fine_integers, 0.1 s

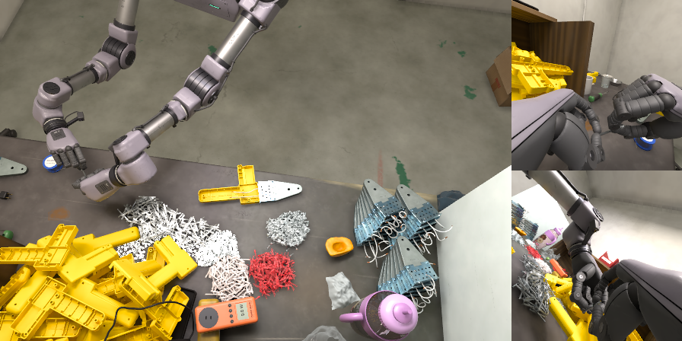R 686 -89 133, 52 55 -65, 23 65 73, 0, tips 15 37 108, 21 53 110, 5 44 66, -12 41 59, -27 39 53. L 697 -76 111, -15 -72 -68, -95 30 -10, 0, tips 16 -39 108, 21 -52 109, 5 -44 67, -12 -42 59, -27 -39 54. Base. Camera 897 546 1132, -40 -15 -91, -42 91 3
68585,-8880,13309,5960,24571,10057,0,1475,3717,10801,2140,5318,10967,500,4369,6633,-1155,4126,5932,-2739,3870,5331,69653,-7649,11088,14002,-19963,7339,0,1563,-3917,10800,2126,-5155,10912,500,-4395,6660,-1161,-4181,5894,-2742,-3888,5370,0,0,0

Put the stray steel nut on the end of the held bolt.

68582,-8962,13373,5959,24572,10057,0,1574,4000,10677,2138,5105,10790,500,4368,6684,-1143,4135,5933,-2738,3873,5323,69655,-7659,11089,14001,-19962,7339,0,1574,-4197,10706,2123,-4876,10723,500,-4393,6694,-1160,-4182,5872,-2741,-3891,5361,1,2,-6
